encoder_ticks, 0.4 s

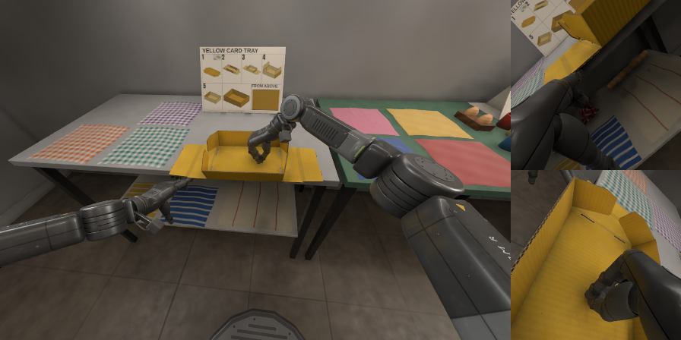R joints 93 7 -76 51 101 -68 -43, 615 52 857, 0 0 -100, 13 99 0, 0, tips 12 41 123, 21 47 124, 4 49 125, -12 51 122, -28 90 109. L joints 106 85 -122 130 20 -35 71, 454 307 782, 27 -6 -96, -94 20 -28, 96, tips 16 13 123, 27 -143 98, 4 -106 125, -13 -106 122, -28 -104 102. Torso joints 183. Base. Head 6 36. Camera 159 10 1267, 70 9 -71, 10 -99 -2
3107,2130,1182,2634,3202,1274,1556,0,12,41,123,21,47,124,4,49,125,-12,51,122,-28,90,109,3250,3019,659,3524,2275,1652,2850,96,16,13,123,27,-143,98,4,-106,125,-13,-106,122,-28,-104,102,183,0,0,2048,2117,2457

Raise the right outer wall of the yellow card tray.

3097,2128,1179,2630,3200,1280,1549,0,16,54,119,21,44,122,4,47,124,-12,51,122,-28,90,109,3278,3033,682,3539,2357,1634,2785,96,16,13,123,27,-147,92,4,-106,125,-13,-106,122,-28,-104,103,182,0,0,2048,2117,2457
